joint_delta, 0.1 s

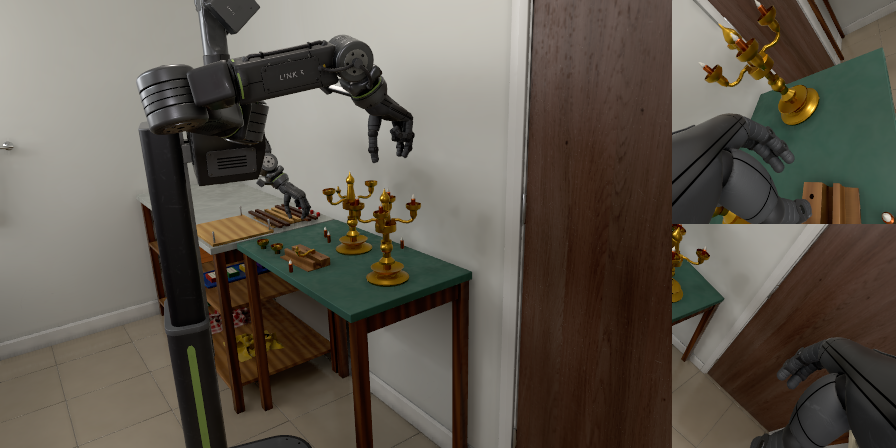R joints 72 125 -59 122 120 -63 -21, 304 -452 521, 0 0 -100, 94 34 0, 55, tips 13 5 105, 20 73 106, 5 73 105, -8 34 55, -17 33 50. L joints -26 104 -39 123 113 12 -46, 290 349 197, 1 -2 -100, -81 58 -2, 35, tips 13 -16 105, 20 -63 105, 5 -63 105, -9 -34 55, -18 -33 50. Torso joints 930. Base. Camera -82 -1379 695, 27 92 -29, 95 -30 -6

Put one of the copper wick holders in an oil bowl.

R500500500500500500500500t500500500i500500500m500501500r500500500l500500500 L436328587398453373401500t500500500i500500500r500500500l500500500 B500500500
